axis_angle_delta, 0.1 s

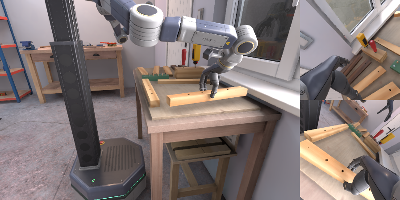R 503 -345 833, 0 0 -100, -13 99 0, 35, tips 15 21 124, 23 71 125, 6 71 125, -10 40 59, -21 40 54. L 473 309 1033, 0 0 -100, -97 26 0, 96, tips 15 12 123, 21 -106 124, 4 -106 125, -13 -107 122, -28 -104 102. Base. Camera 174 -923 1065, 13 91 -39, 99 -15 -2

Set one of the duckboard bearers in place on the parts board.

right position: -1.1 -0.4 -0.7; rotation: 0.01 0.00 -1.00 5.6; gripper: 2.0; thumb: 0.1 1.8 -0.4; index: -0.1 -0.8 -0.2; middle: 0.0 -0.8 -0.3; ring: 0.0 0.1 -0.2; little: 0.0 0.1 -0.1
left position: 0.0 0.0 0.0
base: 0.0 0.0 0.0
